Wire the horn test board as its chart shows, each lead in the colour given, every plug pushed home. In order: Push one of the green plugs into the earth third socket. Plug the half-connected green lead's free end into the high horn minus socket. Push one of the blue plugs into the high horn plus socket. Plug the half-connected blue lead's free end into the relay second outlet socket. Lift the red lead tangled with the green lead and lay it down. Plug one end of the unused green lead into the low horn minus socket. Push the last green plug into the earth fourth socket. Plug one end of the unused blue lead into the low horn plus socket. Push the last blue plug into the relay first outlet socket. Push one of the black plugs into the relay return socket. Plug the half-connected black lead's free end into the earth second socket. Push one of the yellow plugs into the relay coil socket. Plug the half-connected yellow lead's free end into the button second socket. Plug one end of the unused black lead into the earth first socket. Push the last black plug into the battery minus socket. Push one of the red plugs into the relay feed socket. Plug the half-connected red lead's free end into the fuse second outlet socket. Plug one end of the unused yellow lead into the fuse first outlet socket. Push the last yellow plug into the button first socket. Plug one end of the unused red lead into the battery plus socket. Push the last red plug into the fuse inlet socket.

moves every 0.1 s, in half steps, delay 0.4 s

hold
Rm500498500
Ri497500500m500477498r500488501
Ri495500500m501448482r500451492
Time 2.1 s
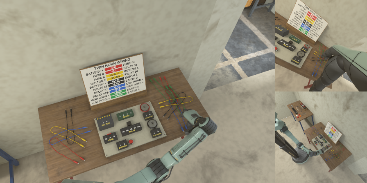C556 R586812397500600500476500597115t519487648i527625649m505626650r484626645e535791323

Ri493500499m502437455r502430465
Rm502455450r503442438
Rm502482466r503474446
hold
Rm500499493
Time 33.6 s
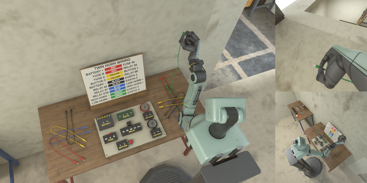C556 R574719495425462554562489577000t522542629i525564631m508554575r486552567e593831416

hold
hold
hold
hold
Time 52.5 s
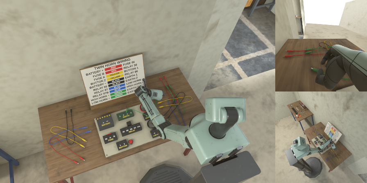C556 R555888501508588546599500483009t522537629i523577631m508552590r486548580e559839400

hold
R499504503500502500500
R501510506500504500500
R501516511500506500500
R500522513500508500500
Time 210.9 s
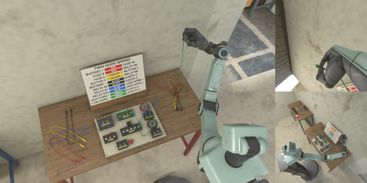C556 R570717486411481458464472589000t523543629i525565631m508554576r486552567e615791416

R482540521505506493500
R484542517504506491500
R487542514504504491500t501508496i501492495m500500499
R487544514506504490500t501505498i501494497
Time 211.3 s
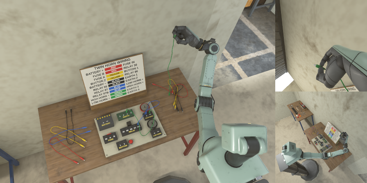C556 R561725494409489460464470588000t523543629i525565631m508554576r486552567e610788418

R490544507506504490500t501504498i501495497
R495542496505504488500
R502542478506506486500t500504498
R509540466510506484500m500500501
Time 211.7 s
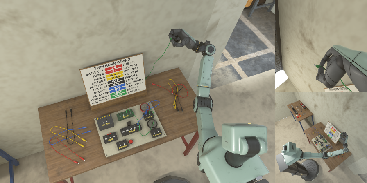C556 R557734498407496462465468588000t523543629i525565631m508554575r486552567e608789418

R515542454510506484500
R517542451509506482500t501506497i501494497
R517546446510508479500t501507496i501493496
R517548442510508477500t501508496
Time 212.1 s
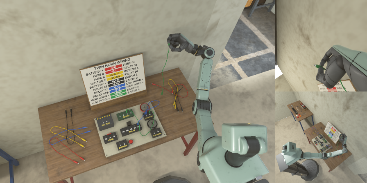C556 R557744494406507466466467588000t523542629i525565631m508554575r486552567e609796414

R520554438511508474500t501509496i501492495
R520558434514508470500t501510496i502491495
R520562431515510468500
R522564430515510468500
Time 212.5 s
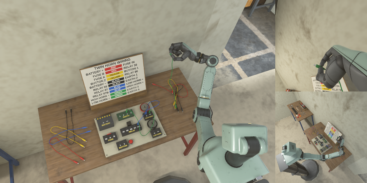C556 R561755483406524474467466588000t523542629i525565631m508554576r486552567e612809407

R521564428513510469500
R520564429512512467500
R518570434511512465500
R513576439510510463500
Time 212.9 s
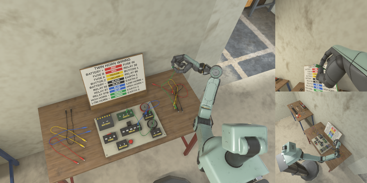C556 R566770469413547486467464587000t523543629i527565631m508554576r486552567e613821396

R506584447508510460500
R501590454507510456500
R498596458504510455500
R498596458504512455500
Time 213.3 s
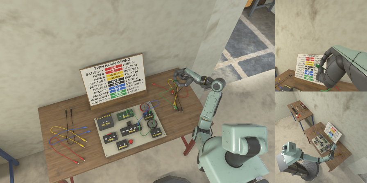C556 R571786455427568500467465587000t523543629i527565631m508554576r486552567e612832385

R498596458506510454500
R497596459506510454500
R494598458506510454500
R492596459506508454500
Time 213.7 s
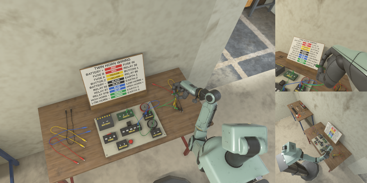C556 R572808445453588509465472589000t523543629i527565631m508554576r486552567e604841372

R485584463507508456500
R479574468507508461500
R476564472507508462500
R471556474508506464500
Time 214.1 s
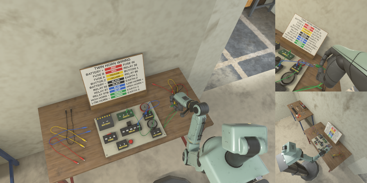C556 R573830437486598516463480591000t523543629i527565631m508554576r486552567e595850352

R467550476508506467500
R467550476508506469500t501508496m500500499
R466548477508506469500t502509495
R466548477508506469500
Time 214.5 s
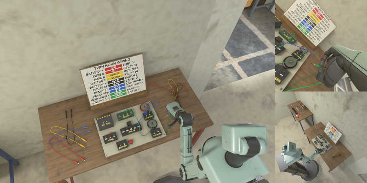C556 R569844430516596522463486592000t523543629i527565631m508554576r486552567e591853334

R466548477507506469500
R464554478508506467500
R460562476507504465500
R468560478506502472500
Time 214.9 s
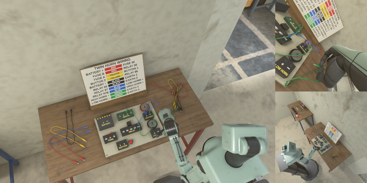C556 R562855425540588526464489593000t524543629i527565631m508554575r486552567e593854324

R482550487504502482500
R493540495
R497534499499500498500
R500526500t501508496i500492495
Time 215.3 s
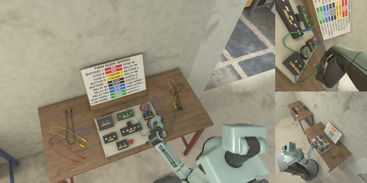C556 R555867420560574529465492593000t524543629i527565631m508554575r486552567e595854323

R500516500t501505498i499495497
R500508500t500504498
Ri500496498
hold
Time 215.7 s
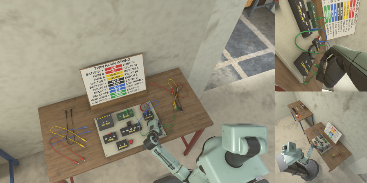C556 R554874419564572529465493593000t524543629i527565631m508554575r486552567e596854322

Rm500500501
hold
R502502504
R502508508
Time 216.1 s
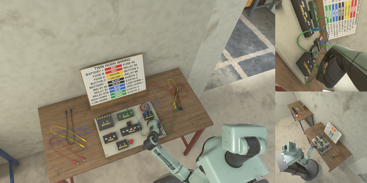C556 R554875420563572529465493593000t524542629i525565631m508554575r486552567e596854322

R504510512497502499500
R504510512
R503510510497500499500
R502508508
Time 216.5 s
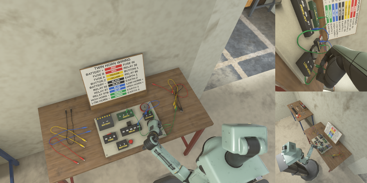C556 R555876420563572529465493594000t524542629i525565631m508554576r486552567e596854322

R504506507
R505506504
R504506503
R501504502
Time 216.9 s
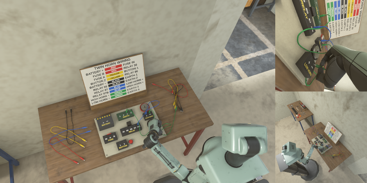C556 R556878422564572527466495594000t524542629i525565631m508554576r486552567e594854323

R501502502
hold
R497502499503500496500
R491500496503500489500
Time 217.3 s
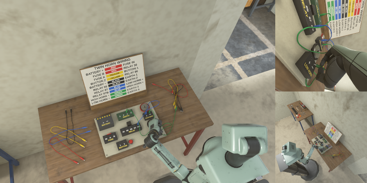C556 R556879423564572527466495594000t523543629i525565631m508554576r486552567e595854323

R488500495504500487500t501505498i501495497
R488500495506502486500t501506498i501494497
R487500493506502486500t501507497i501493496
R487502493504500487500t501508496
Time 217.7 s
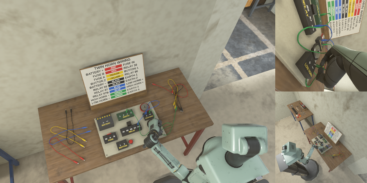C556 R556879423566569528466495594000t523543629i525565631m508554576r486552567e594854324

R488504495503500485500t502509496i502491495
R488504495503500485500t502510495
R489504497503500489500
hold
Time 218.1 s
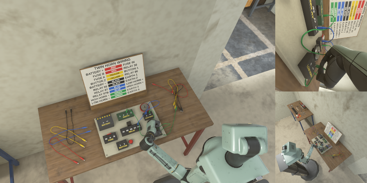C556 R553878422573561530466494594000t523543629i525565631m508554576r486552567e592854325

Ri501490494
hold
hold
hold
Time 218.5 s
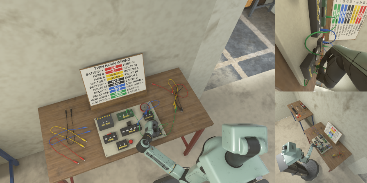C556 R552878421578554532465495594000t522543629i525566631m508554576r486552567e590854326

Rt504515492i503485490r500499501
Rt505522487i505479485
R498502501t505523486i505478484
Rt505524486i505477484
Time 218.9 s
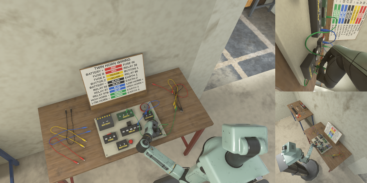C556 R552878421578554532465495594000t522543629i525565631m508554576r486552567e590854326

R496502502501500497500
R498504501503502494500
R501504497503502492500
R504504495503500492500
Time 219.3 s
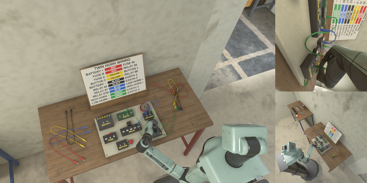C556 R552878421578554532465495594000t522543629i525565631m508554576r486551568e590854326

R504506498
R503506501
R501506502497500504500
R500506504497500506500
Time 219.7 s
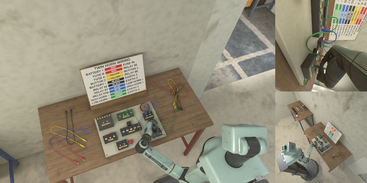C556 R552878421581549532466494594000t522543629i525565632m508554576r486551568e589854327

R499508503497500506500
R499508498497500506500
hold
R497508499
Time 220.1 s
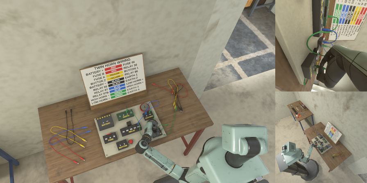C556 R552878421580551532466494594000t522543629i525565632m508554576r486551568e590854327

R497506499
hold
hold
hold
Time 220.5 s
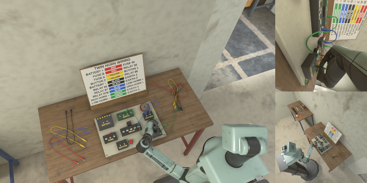C556 R552879421578554531466495594000t522544629i525565632m508554576r486551568e590854326

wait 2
R497508499
R499512498
R500514496
R502516495498500501500
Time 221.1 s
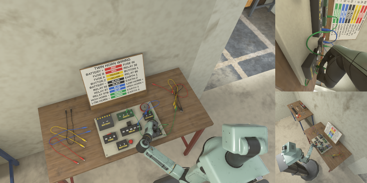C556 R552879421578554531466495594000t522544629i525565632m508554576r486551568e590854326

R501518497
R502520499t505523486r500501499
R502522499
R499518498
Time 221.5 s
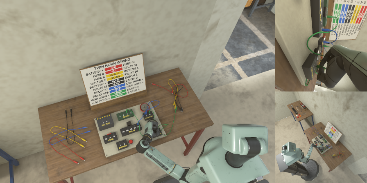C556 R552880421578554532466494594000t521544629i524566632m508554576r486551568e590854326

Ri506476482
R498516496
R500516496
R501516497
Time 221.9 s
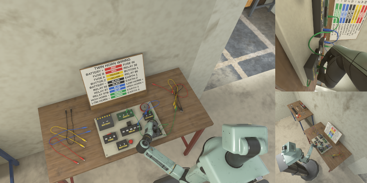C556 R552881421578554532466494594000t520544628i524566632m508554576r486552567e590854326

hold
hold
R502508499
R502500499
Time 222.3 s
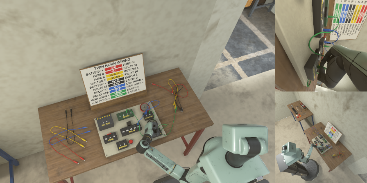C556 R552881421578554532466494594000t519544628i524566632m508554576r486552567e590854326

R502498499
R502496499
Rt505522487i505477483m500500499
Rt505523487
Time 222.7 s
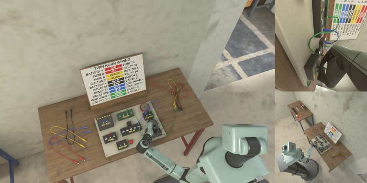C556 R552881421578555531466495594000t520544628i524566632m508554576r486552567e590854326

R499498498t505524486i506476482
hold
hold
R499502498t504517490i504483487m500499503r500498503
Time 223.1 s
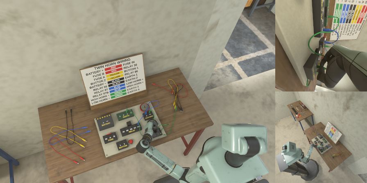C556 R552881421578554531466495594000t521544629i525566632m508554575r486552567e590854326

R499504498t503503497i501498495m500498509r500498506
Rt502494500i499509498m500501510r500497510
Rt502491501i499510499m499500511r500500508
Rt501491501i499510500r500499506
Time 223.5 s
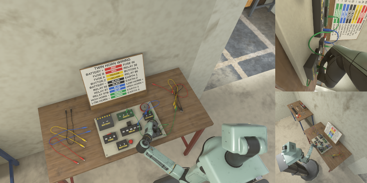C556 R552881421578554531466495594000t520544629i524566632m508554576r486552568e590854326

Rt500496500i500504500m500499503r500499503
R497498499
R495492498t500501500i500499500
R489478497498500505500t500501500
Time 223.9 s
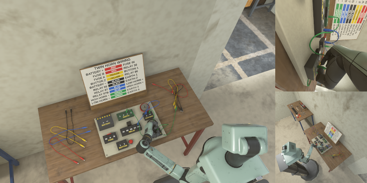C556 R552881421578554531466495594009t523537629i524576630m508553589r486549578e590854326

R483464493495498512500
R478450493494498519500
R480442492492500524500
R484452495492500520500
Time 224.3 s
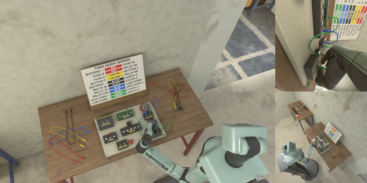C556 R551879420577556531466495594009t522536629i524577630m508552589r486548580e590854327

R489470497494500514500
R495486498
hold
hold
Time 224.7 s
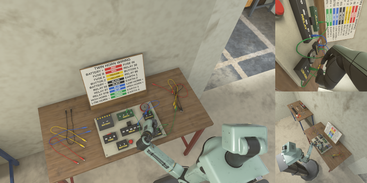C556 R546868419567568528466495594009t522537629i524576630m508552589r486548580e588854328

hold
R504494503499504503500t500498500i500502500
R507486505499512507500
R513474511498522513500
R517464516498532517500
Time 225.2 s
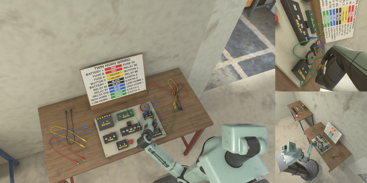C556 R545867418565571527466495594009t522537629i524576630m508552589r486548580e587854328

R524456521498540522500
R533456525499546525500
R545464535504548525500
R554476544507548526500
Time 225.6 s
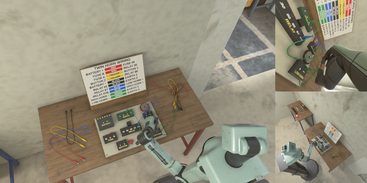C556 R548862420562577516481494598011t522535629i524578630m508552589r486548580e582853333

R565488552508548525500
R572496557510548524500
R574500561514546522500
R573504559516546521500
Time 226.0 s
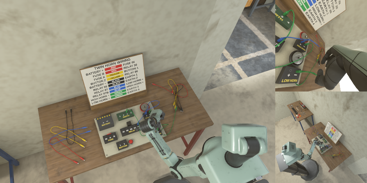C556 R556855427547588498518492598011t522535629i524578630m508552589r486548580e576850343

R568512553517546520500
R557524545521546518500
R545540535522546516500
R534554527523546513500
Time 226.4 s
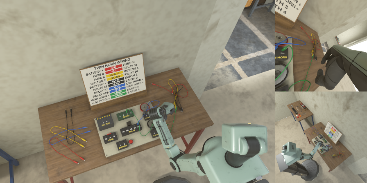C556 R572855440529596492553491584011t522535629i524578630m508552589r486548580e578848353

R526564520526546511500
R522568516527546509500
R522568516526546507500
R521566518526544507500
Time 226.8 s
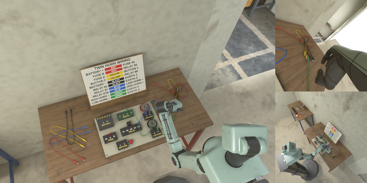C556 R582863448514599500581489558011t522535629i524578630m508552589r486548580e581848356

R520564517525540505500
R516560514523536501500
R512552510518528500500
R507544505511518499500
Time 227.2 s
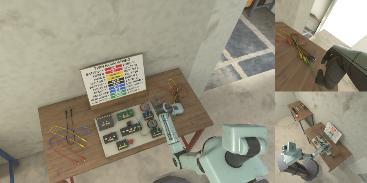C556 R586878453510598515596487525011t522535629i524578630m508552589r486548580e582848355

R508534503504508500500
R511526499
R519520493500498500500
R528514490500494500500
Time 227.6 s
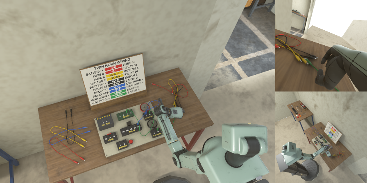C556 R589890456514596525599485502011t522535629i524578630m508552589r486548580e581848356

R536504488500492500500
R545502486500490500500
R549502486502490499500
R549502486502490499500
